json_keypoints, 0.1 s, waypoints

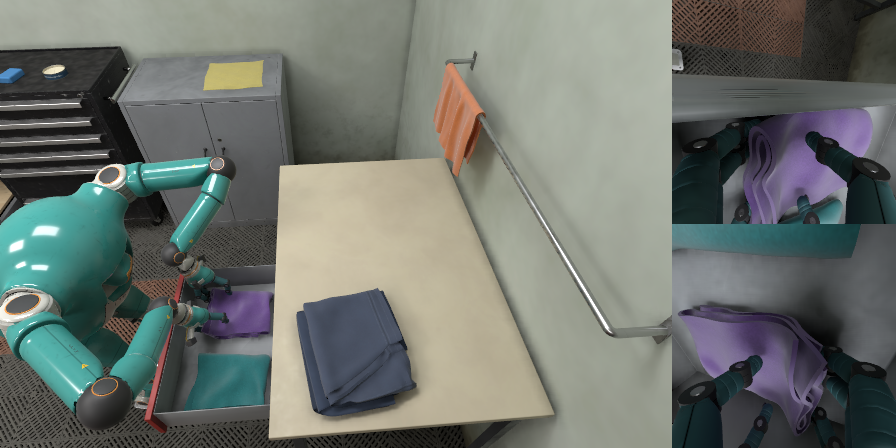R 419 -64 695, 31 32 -89, -92 -12 -37, 46, tips 0 -32 145, 12 31 146, -12 31 147. L 405 41 695, 38 1 -93, 92 12 38, 46, tips 0 32 145, 12 -30 146, -12 -31 146. Base. Camera 835 -626 1802, -4 67 -74, 100 5 0
{"right": {"points": [381.9, -102.6, 802.2, 449.9, -60.1, 707.0, 389.0, -67.9, 682.9], "thumb": [0.0, -32.3, 145.3], "index": [11.5, 30.6, 146.3], "middle": [-11.5, 30.9, 146.5]}, "left": {"points": [359.9, 40.0, 806.1, 435.4, 44.9, 707.3, 375.0, 36.8, 682.7], "thumb": [0.0, 32.2, 145.0], "index": [11.5, -30.4, 146.5], "middle": [-11.5, -30.9, 146.5]}, "base": [0.0, 0.0, 0.000]}

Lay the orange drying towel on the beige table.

{"right": {"points": [381.8, -101.8, 803.2, 448.8, -59.5, 707.6, 389.9, -67.1, 684.3], "thumb": [0.0, -31.4, 145.4], "index": [11.5, 29.6, 146.3], "middle": [-11.5, 31.0, 146.5]}, "left": {"points": [359.8, 40.3, 806.1, 434.6, 44.8, 707.1, 375.7, 36.9, 683.0], "thumb": [0.0, 31.2, 145.1], "index": [11.5, -31.1, 146.6], "middle": [-11.5, -30.3, 146.4]}, "base": [0.1, 0.4, 0.000]}
